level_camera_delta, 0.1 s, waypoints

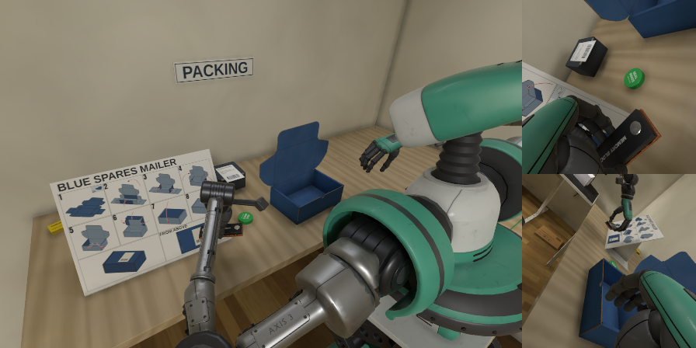R 427 485 851, -28 96 2, -87 -25 -43, 68, tips 15 5 124, 21 88 125, 4 88 125, -12 88 121, -28 90 109. L -96 542 587, -15 99 0, -1 -1 -100, 35, tips 16 -21 124, 21 -72 125, 4 -71 125, -12 -67 121, -27 -88 109. Base. Camera 1456, 2 52 85, 100 -3 0

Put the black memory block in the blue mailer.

R500500500500500500501t500500500i500500500m500500500r500500500l500500500 L542491531501513500486t501484496i500509498m500506498r500500500l500499500 B500500500
